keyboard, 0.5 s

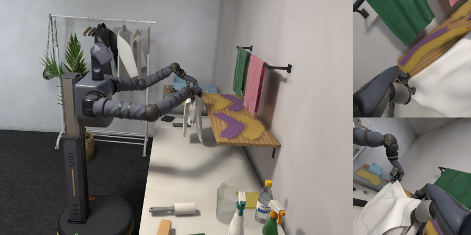R 154 558 1901, 27 76 59, 31 -65 70, 1, tips 17 42 123, 20 59 125, 5 57 124, -13 54 122, -28 55 110. L 157 585 2133, 21 98 1, -98 21 0, 0, tips 16 -48 121, 22 -61 127, 5 -57 125, -13 -50 122, -28 -53 109. Base. Camera 1042, 2 35 94, 100 -6 0

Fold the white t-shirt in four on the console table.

R> a43 f52 q2 l3 x1 L> a40 f52 s1 l3
